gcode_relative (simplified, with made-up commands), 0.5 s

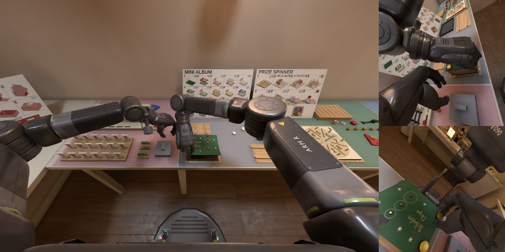R 404 4 78, 0 0 -100, -99 -16 1, 14, tips 15 32 125, 24 61 126, 7 60 126, -10 41 66, -21 39 59. L 463 104 115, 0 0 -100, -50 87 0, 28, tips 15 -25 125, 24 -68 125, 6 -68 126, -10 -40 66, -21 -39 59. Base. Head 0 47. Camera 85 2 602, 66 0 -75, 0 -100 0

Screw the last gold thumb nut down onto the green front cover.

T1 G91 G1 X-0.7 Y0.2 Z-0.9 A0.0 B0.1 C-28.2 S0.0
T1 M100 (thumb) 1.8 17.0 -5.8
T1 M100 (index) -1.1 -5.4 -3.2
T1 M100 (middle) -1.0 -4.7 -3.6
T1 M100 (ring) 0.0 0.0 -3.0
T1 M100 (little) -0.2 0.0 -3.1
T2 G91 G1 X0.0 Y0.0 Z0.0 A0.0 B0.0 C0.0 S27.5
